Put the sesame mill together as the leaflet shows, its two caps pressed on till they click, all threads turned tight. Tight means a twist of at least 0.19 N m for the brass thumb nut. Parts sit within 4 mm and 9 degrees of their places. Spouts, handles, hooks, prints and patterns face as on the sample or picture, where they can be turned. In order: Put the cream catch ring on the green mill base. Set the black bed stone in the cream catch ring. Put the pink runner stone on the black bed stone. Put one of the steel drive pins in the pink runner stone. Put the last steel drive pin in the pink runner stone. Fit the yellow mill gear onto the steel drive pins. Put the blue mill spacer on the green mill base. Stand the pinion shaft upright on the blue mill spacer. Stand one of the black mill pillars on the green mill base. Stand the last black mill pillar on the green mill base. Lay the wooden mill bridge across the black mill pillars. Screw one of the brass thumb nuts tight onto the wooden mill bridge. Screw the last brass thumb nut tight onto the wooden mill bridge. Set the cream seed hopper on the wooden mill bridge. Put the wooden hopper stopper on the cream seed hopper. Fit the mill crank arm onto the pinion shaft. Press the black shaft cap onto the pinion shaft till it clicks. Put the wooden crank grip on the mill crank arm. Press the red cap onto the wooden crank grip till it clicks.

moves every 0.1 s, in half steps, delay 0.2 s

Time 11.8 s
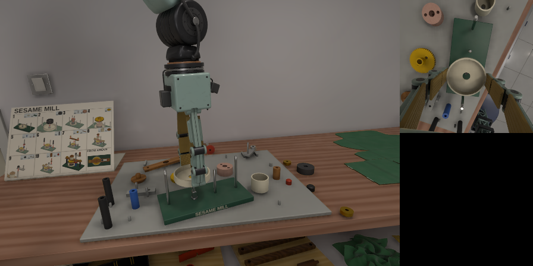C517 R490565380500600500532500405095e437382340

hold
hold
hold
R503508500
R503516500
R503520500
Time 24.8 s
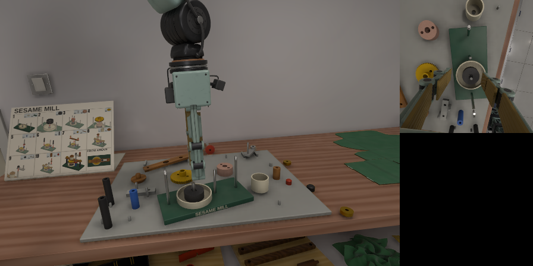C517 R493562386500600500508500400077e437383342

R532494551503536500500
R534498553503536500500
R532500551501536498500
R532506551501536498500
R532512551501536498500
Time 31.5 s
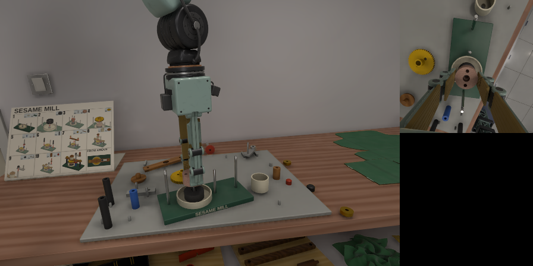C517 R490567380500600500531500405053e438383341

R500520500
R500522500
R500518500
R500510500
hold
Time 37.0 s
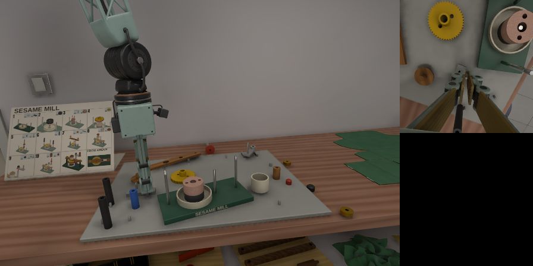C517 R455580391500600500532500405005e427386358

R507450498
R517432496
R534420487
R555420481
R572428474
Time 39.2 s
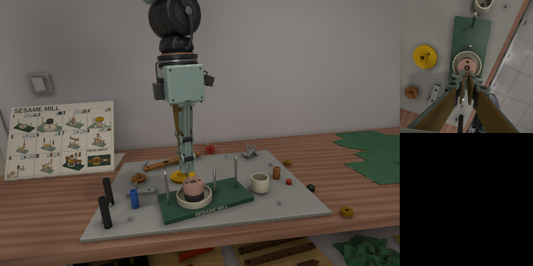C517 R486560379500600500532500405005e433379338

R500516500
R501512498
hold
R500502500
hold
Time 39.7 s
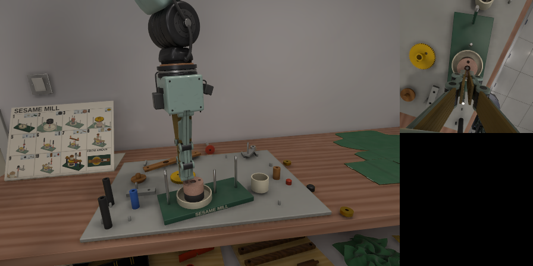C517 R486565379500600500532500405005e435381340

hold
R500506500
R500510500
R500512500
R500508500500500500512
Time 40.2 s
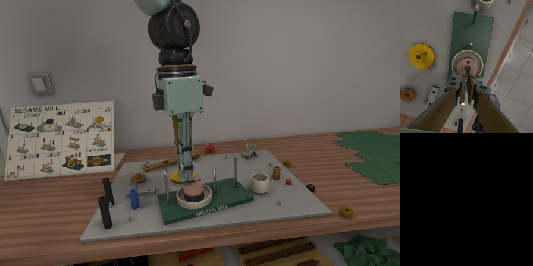C517 R486566379500600500532500405005e436382340

R500504500
hold
hold
R500498500
R500486500
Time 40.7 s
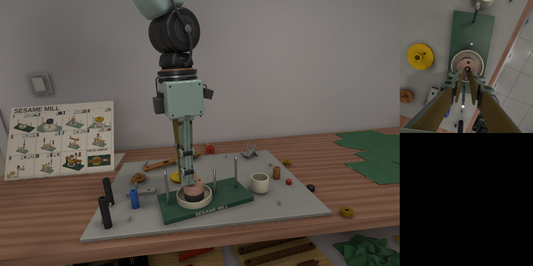C517 R486568379500600500532500405018e437383341

R500472500
R496448502
R490432505500500500511
R470434514
R447456526
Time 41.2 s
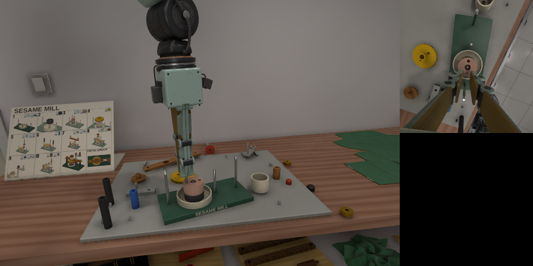C517 R485559379500600500531500405018e433379338

R424488537
R410514544
R407536547
R410548544
R418554538
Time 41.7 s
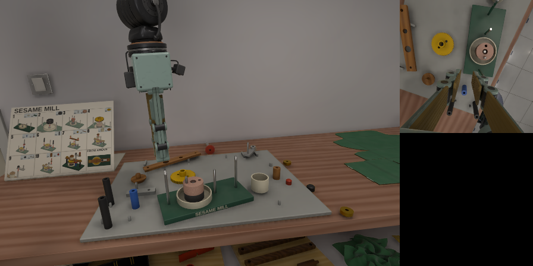C517 R467554388501600500531499405029e419373339

R429554534
R443550527
R458544519
R475534510
R488522505
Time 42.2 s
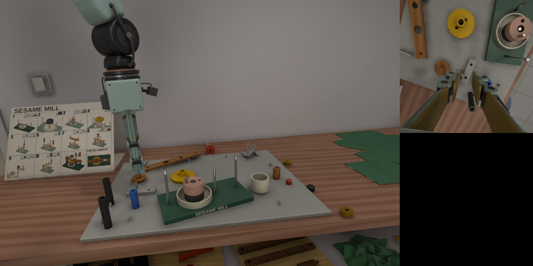C517 R448567398501600499531499405029e414378354

R496510502
hold
R500500500
hold
hold
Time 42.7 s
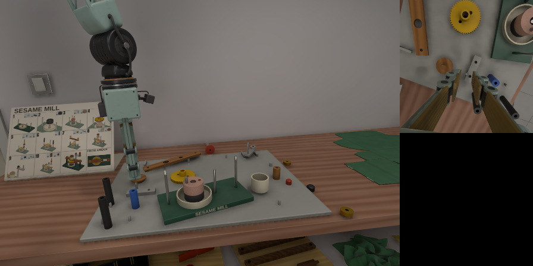C517 R446571399500600500531500405029e415380358

hold
R500510500
R498522499
R498532499
R498538499
R500532500
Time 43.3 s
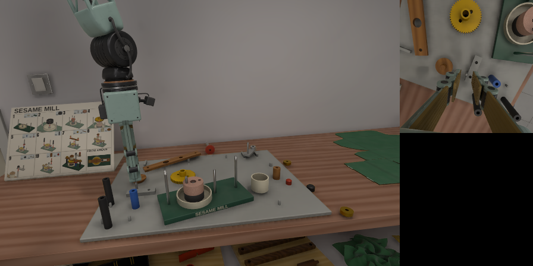C517 R445574399500600500532500405029e416382359

R500520500
hold
R500502500
hold
R500500500500500500471
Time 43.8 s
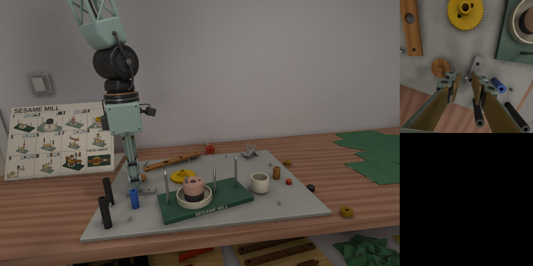C517 R445580399500600500532500405029e420386364

hold
hold
hold
hold
hold
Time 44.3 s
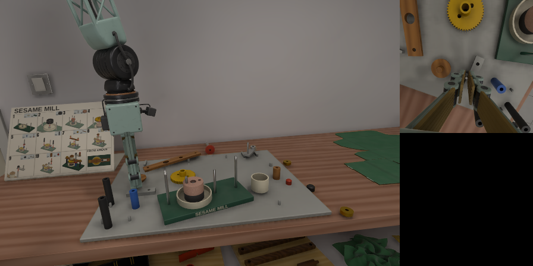C517 R445580399500600500532500405007e420386364

hold
hold
R500494500
R500484500
R505468497
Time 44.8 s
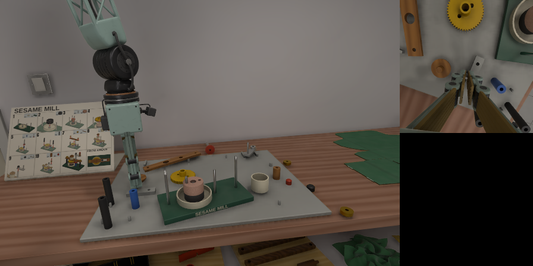C517 R445580399500600500532500405005e420386364

R515456495
R534450487
R561452481
R582458475
R590466471
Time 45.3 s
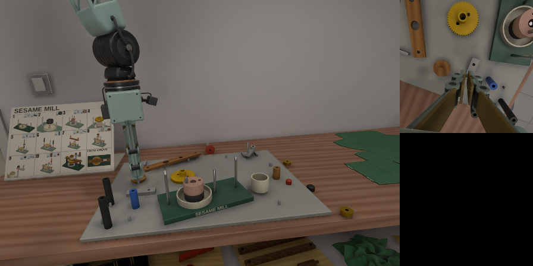C517 R449571397500600500532500405005e417380356

R593472471
R594476470
R594480470
R593486471
R583490473
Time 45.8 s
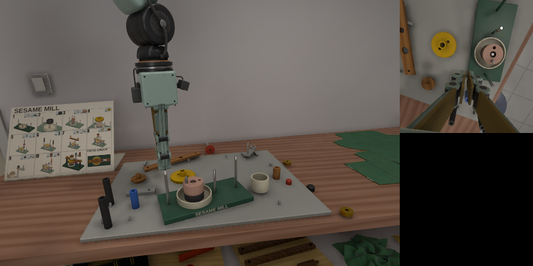C517 R473562390498600501532501405005e427379344

R569492477
R551496483
R533502489
R518504497
R506502500
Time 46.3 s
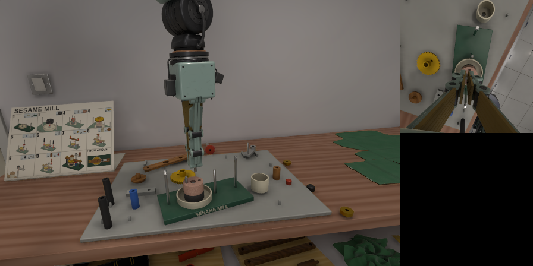C517 R493558383498600500531501405005e436381339

hold
R500500500
hold
hold
hold
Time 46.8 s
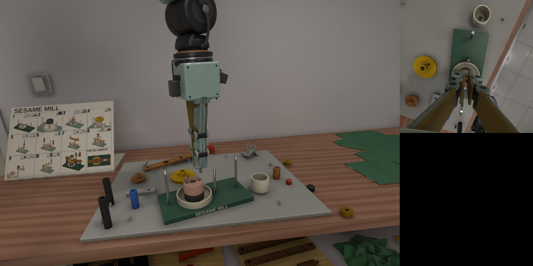C517 R495559382500600500532500405005e437382339

R496510499
R491520498
R494524498
R496520499
R500516500
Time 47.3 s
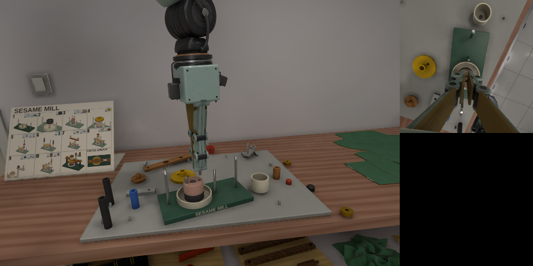C517 R495561382500600500531500405005e438382339

R500512500
R500506500
hold
hold
R498506499
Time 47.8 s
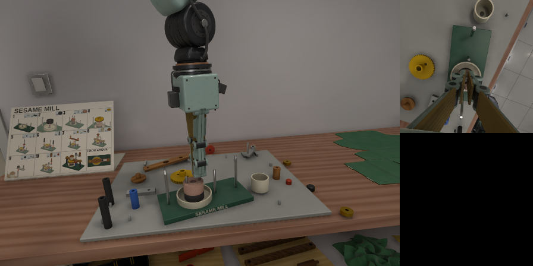C517 R494565382500600500532500405005e439384341

R498512499
R500512500
R500508500500500500512
R500504500
hold
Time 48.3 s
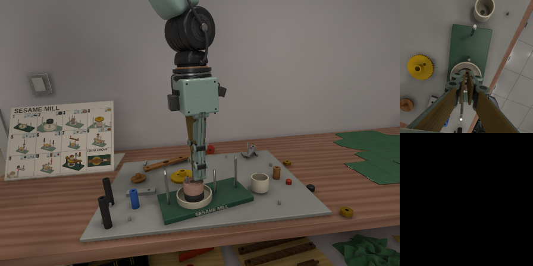C517 R494567382500600500532500405005e440385342

hold
hold
R500488500
R500474500
R499460502500504500500
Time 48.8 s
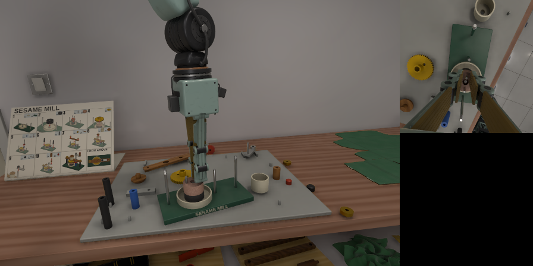C517 R494567382500600500532500405018e441386342

R498454509500510500528
R491464526500520500500
R481484544500528500500
R476506556500532500500
R474516559500534500500
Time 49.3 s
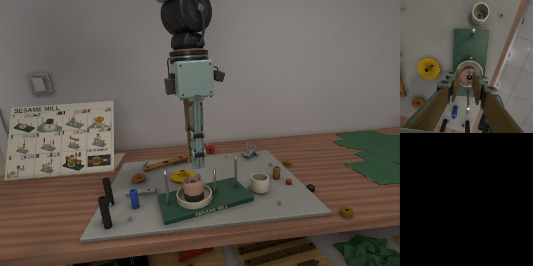C517 R493558385500600500521500402036e435381339

R475524560502536501500
R475528560502536501500
R476528556502536501500
R476530556503534500500
R479530553503532500500
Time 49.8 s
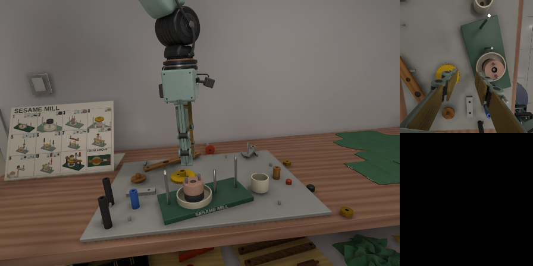C517 R486563402500600499487499401046e433385350

R480528546503530500500
R485526537503524500500
R488520527503518500500
R493516518503512500500
R495510512502508501500
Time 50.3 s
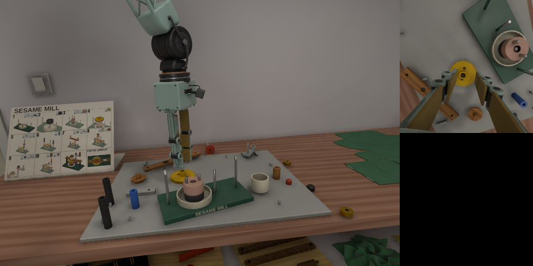C517 R480570414500600499460499408046e432392361

R498504506
hold
hold
hold
R500510500
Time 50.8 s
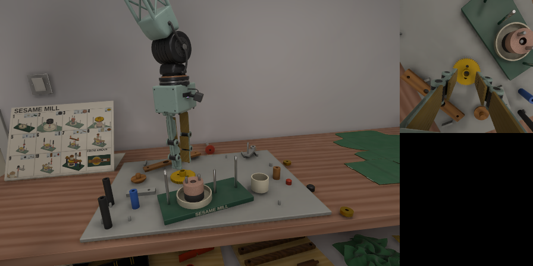C517 R480573416500600500456499410046e433394364

R500520500501500498500
R500532500
R498538499
R500534500
R500520500
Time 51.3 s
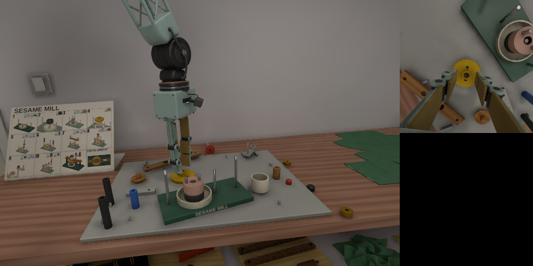C517 R479578416500600500456500410046e434395365

hold
R500502500
hold
R500500500502500501473
hold
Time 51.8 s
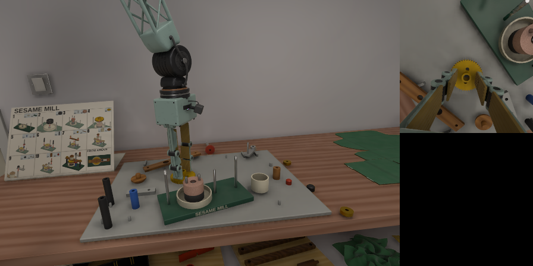C517 R480581416500600500456500410046e436398367

R501500498
hold
hold
hold
R500498500
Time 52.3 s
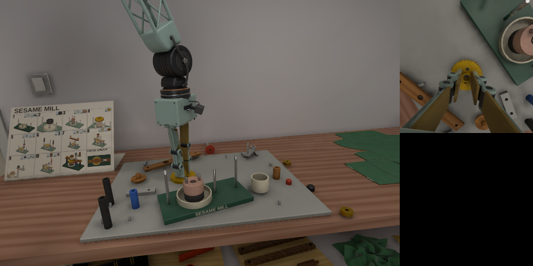C517 R480581416500600501456501410023e436398367

R500488500498500499496
R500474500498498499500
R501454496500488500500
R503440487499478502500
R508436472499472502500
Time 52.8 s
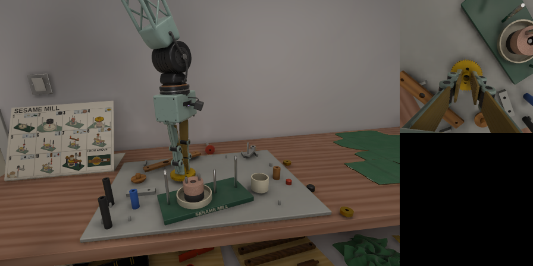C517 R480578416501600500457501410022e435397366

R512440458499466502500
R517448443499464502500
R519456437499464502500
R522464434497464500500
R521470432497464500500
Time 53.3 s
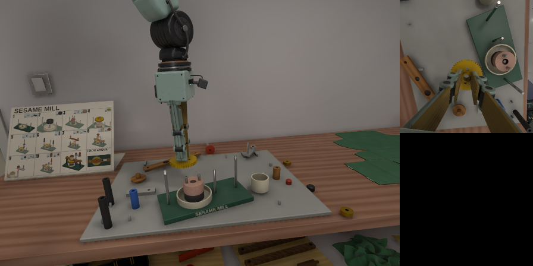C517 R483562405500600501486501401022e431386354

R523476430498464499500
R520484430497466500500
R518492439497470500500
R516502450496476499500
R510510469496484499500
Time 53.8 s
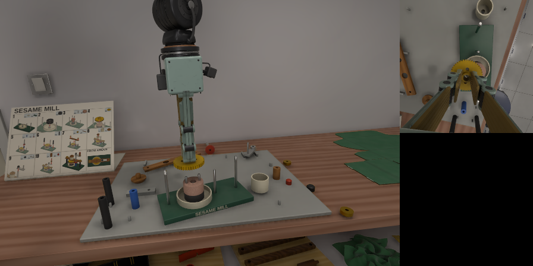C517 R488555387500600502520502402022e431379340

R505510485497490500500
R501506496
hold
R500500500
hold
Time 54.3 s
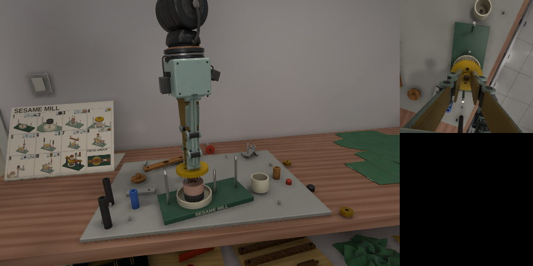C517 R490557380499600500531500405022e433379337

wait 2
R500508500501500498500
R500516500
R500518500
R500514500
R500512500
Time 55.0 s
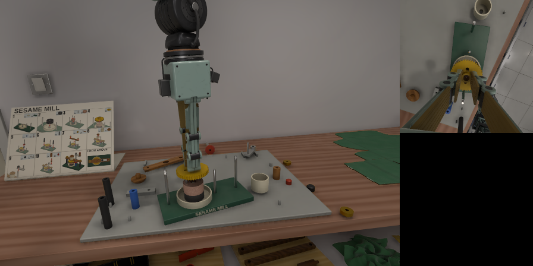C517 R490559380500600501531501405022e434379337

R500510500
hold
hold
hold
R500508500
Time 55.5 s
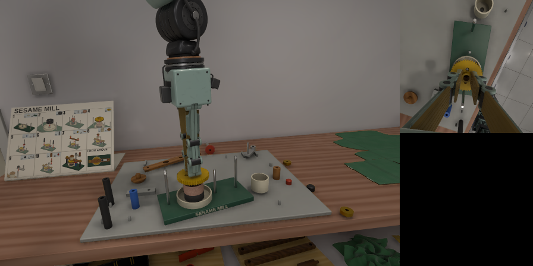C517 R490562380500600501531501405022e436381339

R498518499
R500520500
R500514500500500500512
hold
hold
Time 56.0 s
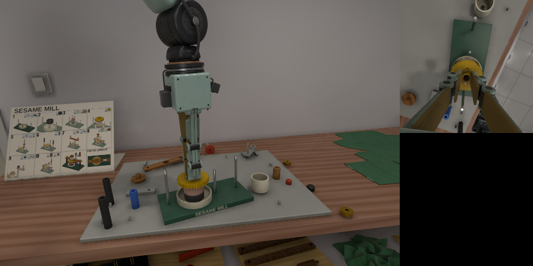C517 R490565380500600501531501405022e437382340

hold
hold
hold
R500498500
R500488500
R500474500
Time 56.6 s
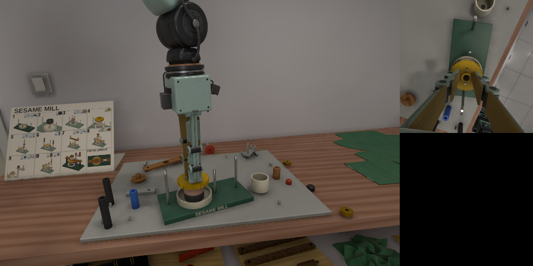C517 R490565380500600501531501405034e437383340

R496454499
R489438501500500500509
R464438499
R439452498
R416474497
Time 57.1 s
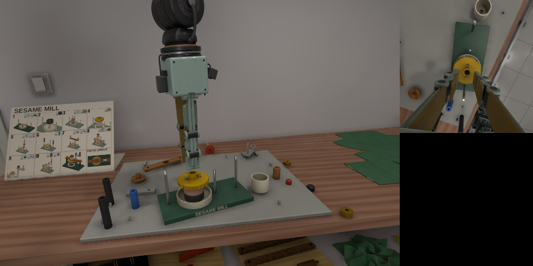C517 R488554380500600501531501405042e432378336

R403494496
R399516495
R402532495
R416544497
R432552497
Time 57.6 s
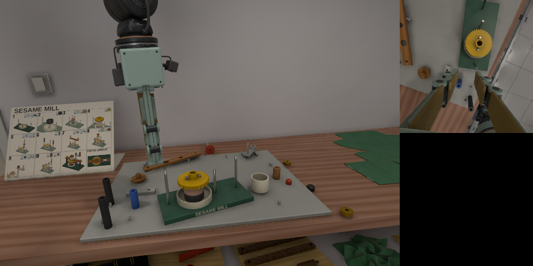C517 R464551379502600501531500405043e416369333

R453552497
R472546499
R487536500
R496524499
R498510499
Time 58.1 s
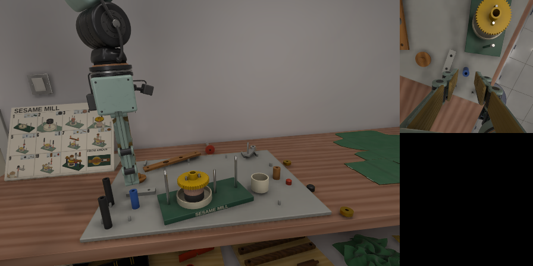C517 R450564379501600500531500405043e415372341

R500504500
hold
hold
R500512500
R500526500499498502500
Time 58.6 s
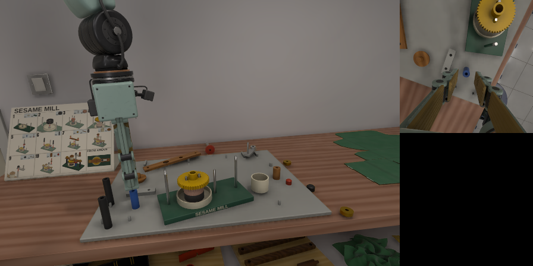C517 R450566379500600501531501405043e417374344

R500540500
R500546500
R500538500
R500524500
R500510500
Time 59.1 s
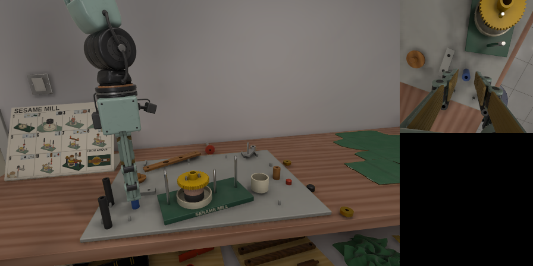C517 R450575379499600500532500405043e422379349

hold
hold
R500500500500500500473
R500500500
hold
hold
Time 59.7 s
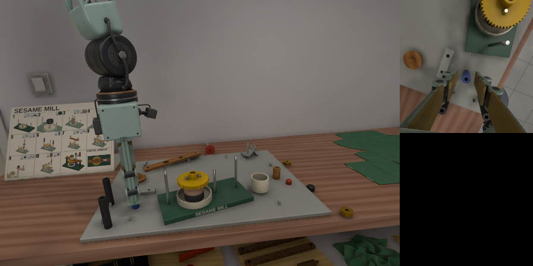C517 R450578379499600500532500405043e424381351

hold
hold
R500498500500500500496
R500488500
R500472500
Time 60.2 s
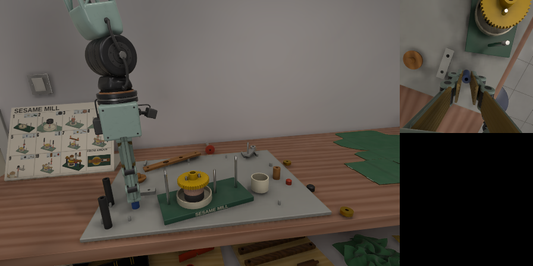C517 R450578379499600500532500405019e424381351

R503448500501500498500
R512426502
R529412503
R547412506
R569422509
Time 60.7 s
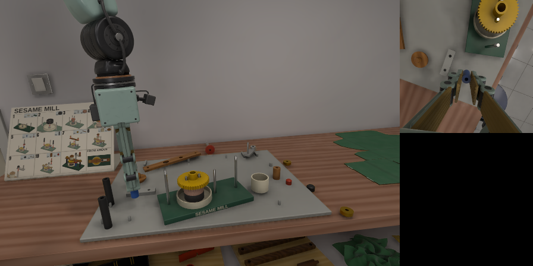C517 R451567379500600501532501405019e418374344

R585436512
R596452514
R602466513
R606478514
R608488515
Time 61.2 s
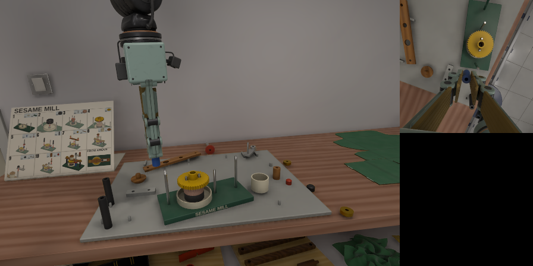C517 R469547381499600501532501405019e417369333

R608502515
R603512514
R587522511
R564530508
R540530505
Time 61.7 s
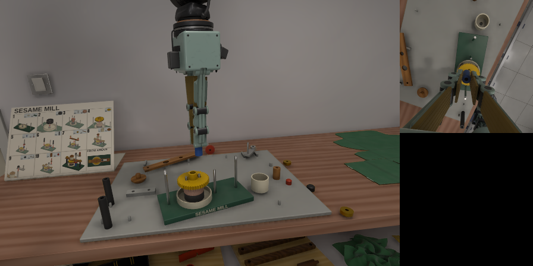C517 R498544385498600500532501405019e432377335

R519524503
R504514501
hold
hold
R491508498
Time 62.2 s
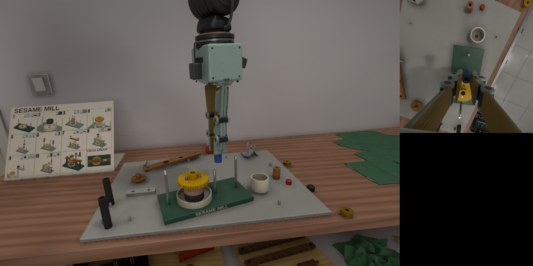C517 R508550386500600500532501405019e439383337

R485516495499502502500
R487520497
R493522499
R496522499
R498520499
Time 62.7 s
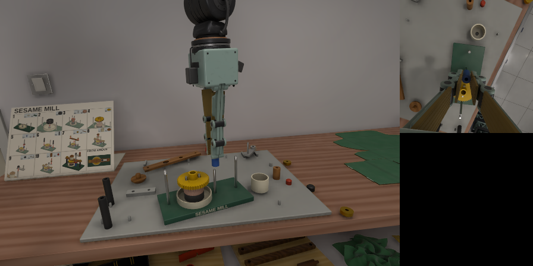C517 R505553385500600500531500405019e439383338

R500530500
R500546500
R500556500
R500554500
R500548500
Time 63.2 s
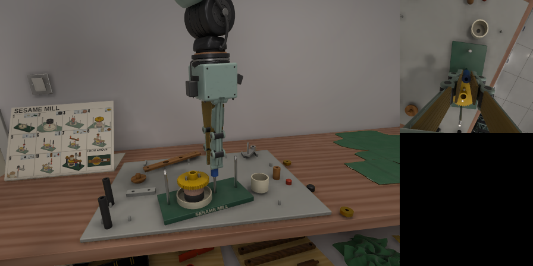C517 R505562385499600500531500405019e443387341

R500538500
R498522499
R500514500
R500506500
hold
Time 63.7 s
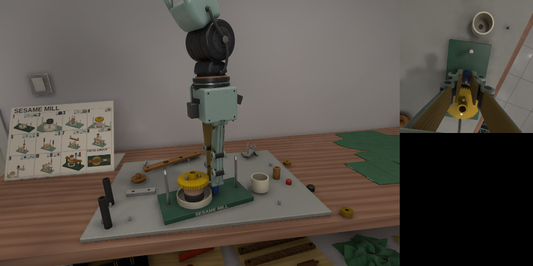C517 R505573385499600500531500405019e449393345

hold
R500502500500500500512
hold
hold
hold
hold
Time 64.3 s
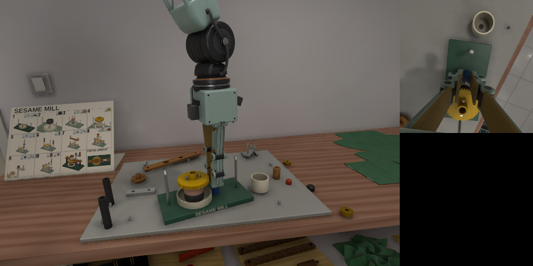C517 R505574385499600500531500405022e449394345

hold
R500492500
R498480499
R498462499
R500444500
